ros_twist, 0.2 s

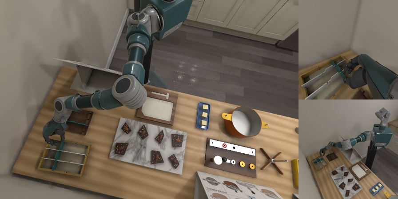R 179 -766 102, 41 -22 -88, -34 -94 8, 13, tips 15 32 124, 24 60 125, 6 61 125, -10 40 66, -21 39 60. Base. Camera 491 -525 935, -23 28 -93, 64 76 7

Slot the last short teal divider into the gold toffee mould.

twist: {linear: {x: -0.046, y: 0.072, z: 0.000}, angular: {x: -0.04, y: -0.02, z: 0.71}}
gripper: {position: 0.013}
thumb: {thumb_x: 0.000, thumb_y: 0.000, thumb_z: 0.000}
index: {index_x: 0.000, index_y: 0.000, index_z: 0.000}
middle: {middle_x: 0.000, middle_y: 0.000, middle_z: 0.000}
ring: {ring_x: 0.000, ring_y: 0.000, ring_z: 0.000}
little: {little_x: 0.000, little_y: 0.000, little_z: 0.000}
cmd_vel: {linear: {x: 0.000, y: 0.000}, angular: {z: 0.00}}
